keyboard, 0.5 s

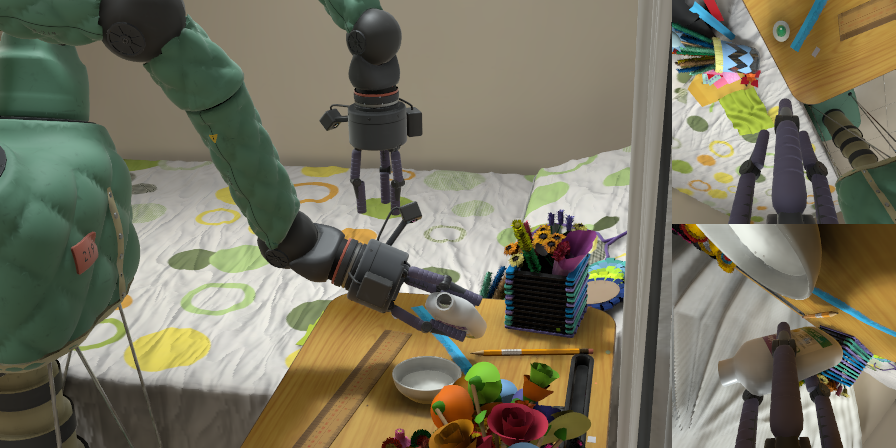R 129 617 1211, 90 38 -20, -26 86 45, 46. L 35 559 1463, 0 100 0, -27 0 -96, 44. Camera 698, -2 37 93, 100 5 0

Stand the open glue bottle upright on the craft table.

R> d52 f3 s14 k29 q9 j8 x9
